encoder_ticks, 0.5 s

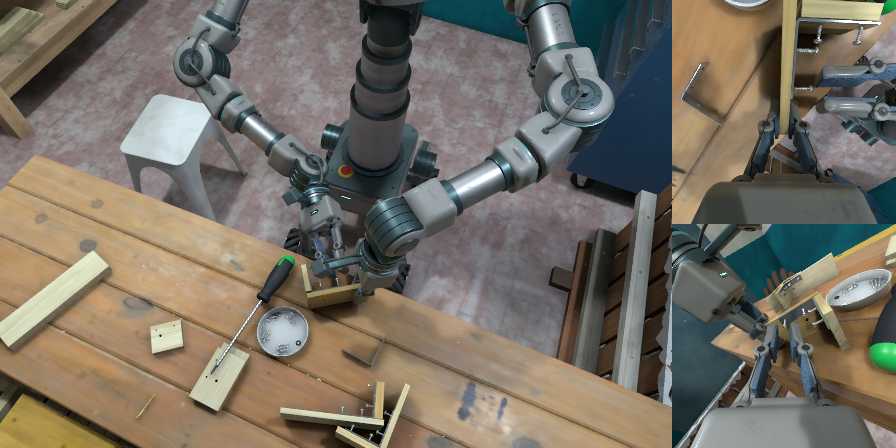R joints 56 20 -88 88 -54 -39 -38, 604 80 795, 83 55 0, 47 -70 -53, 14. L joints 89 27 -97 72 -90 69 -14, 625 134 777, 9 -14 -99, -85 -53 0, 8. Torso joints 272. Base. Camera 962 191 1574, -49 -16 -86, -33 94 2
2683,2278,1052,3048,1434,1602,1617,14,3066,2358,949,2862,1019,2837,1890,8,272,0,0,2048

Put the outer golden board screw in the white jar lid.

2692,2251,1059,3011,1446,1607,1614,14,3066,2358,949,2862,1019,2836,1890,0,272,0,0,2048
